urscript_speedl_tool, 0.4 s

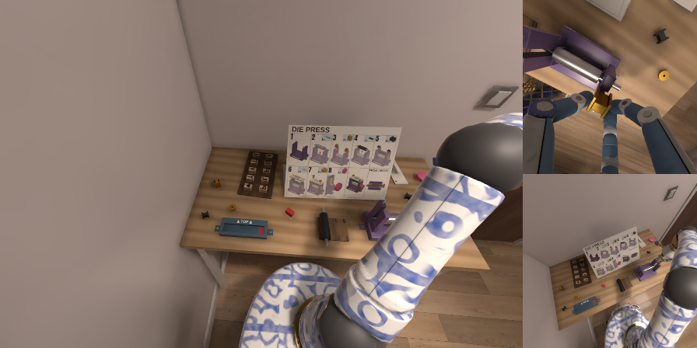R 556 566 351, -4 100 2, 100 4 -8, 15, tips 0 -32 147, 6 4 146, -6 4 146. Base. Camera 744, 0 76 65, 100 0 0

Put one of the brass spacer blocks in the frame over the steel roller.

speedl(in_tool([-0.001, 0.000, 0.086, 0.01, -0.01, -0.01]), a=5)
rq_move(254)
set_thumb([0.000, 0.000, 0.000])
set_index([0.000, 0.000, 0.000])
set_middle([0.000, 0.000, 0.000])
set_base([0.000, 0.000, 0.000])
